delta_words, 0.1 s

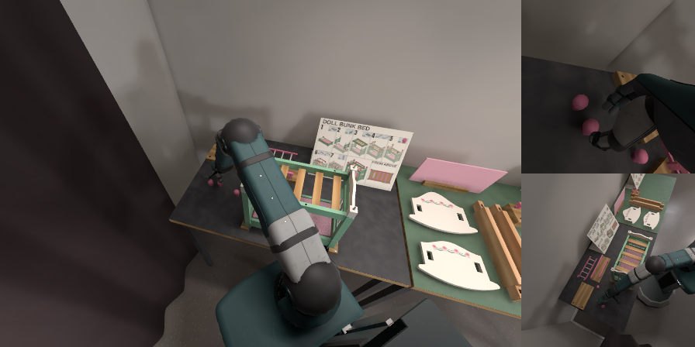R -210 829 668, 0 100 0, -47 0 88, 42, tips 15 18 124, 21 75 125, 4 76 126. Base. Camera 895, 0 77 64, 100 0 0

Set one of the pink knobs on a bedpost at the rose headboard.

R down 13 tipaway 0 open 1t500500500i500500500m500500500 B500500500
